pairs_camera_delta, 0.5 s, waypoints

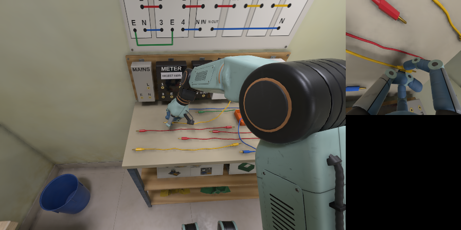R -12 41 672, -34 67 66, -94 -22 -27, 18, tips 0 28 103, 12 2 132, -11 1 132. Base. Camera 535, 0 -70 -72

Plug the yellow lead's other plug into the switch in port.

position x=+82 y=-16 z=-40 rotation rx=-0.4 ry=+13.7 rz=+12.7 grip=-15 thumb thumb_x=+0 thumb_y=+0 thumb_z=+0 index index_x=-12 index_y=-1 index_z=-7 middle middle_x=+12 middle_y=-1 middle_z=-7 | base forward=+0 left=+0 turn_left=+0.0
